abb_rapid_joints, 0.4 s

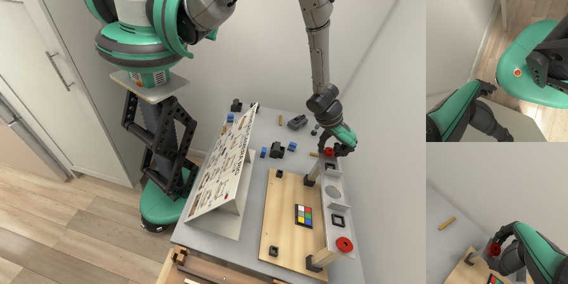R joints 15 128 -81 111 14 -15 136, 163 -679 1016, 0 -1 -100, 48 -87 1, 33, tips 15 22 124, 24 71 126, 6 70 126, -10 41 66, -21 39 59. L joints -1 8 -3 21 31 -27 -38, 70 270 516, -64 5 -76, -74 23 64, 96, tips 15 12 123, 21 -106 124, 4 -106 125, -13 -107 122, -28 -104 102. Torso joints 410. Base. Camera -420 -652 1484, 54 44 -72, 65 -76 3
T_ROB_R: MoveAbsJ [14.9,128.2,-81.3,110.7,13.9,-15.4,135.6], vmax, fine, tool0;
T_ROB_R: g_MoveTo 33.4;
T_ROB_R: Set_thumb [15.2,22.4,124.4];
T_ROB_R: Set_index [23.6,71.4,125.7];
T_ROB_R: Set_middle [6.5,70.4,125.7];
T_ROB_R: Set_ring [-9.6,40.6,65.7];
T_ROB_R: Set_little [-21.1,38.8,59.3];
T_ROB_L: MoveAbsJ [-0.6,8.0,-3.3,21.2,31.2,-26.9,-37.8], vmax, fine, tool0;
T_ROB_L: g_MoveTo 96.0;
T_ROB_L: Set_thumb [15.1,12.1,123.1];
T_ROB_L: Set_index [21.1,-105.7,124.2];
T_ROB_L: Set_middle [4.0,-106.2,125.3];
T_ROB_L: Set_ring [-12.5,-106.9,121.6];
T_ROB_L: Set_little [-28.2,-104.4,102.2];
Set_torso [410.3];
Set_base [0.0,0.0,0.0];

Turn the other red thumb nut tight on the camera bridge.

T_ROB_R: MoveAbsJ [27.1,127.6,-89.5,107.6,0.8,-6.9,130.6], vmax, fine, tool0;
T_ROB_R: g_MoveTo 11.3;
T_ROB_R: Set_thumb [15.3,30.3,123.9];
T_ROB_R: Set_index [23.6,64.3,125.6];
T_ROB_R: Set_middle [6.5,63.2,125.6];
T_ROB_R: Set_ring [-9.6,40.8,66.1];
T_ROB_R: Set_little [-20.8,38.8,59.3];
T_ROB_L: MoveAbsJ [-0.6,8.0,-3.3,21.1,31.2,-26.9,-37.8], vmax, fine, tool0;
T_ROB_L: Set_thumb [15.0,12.0,123.1];
T_ROB_L: Set_index [21.1,-105.6,124.2];
T_ROB_L: Set_middle [3.9,-106.2,125.3];
Set_base [-0.1,0.0,0.0];
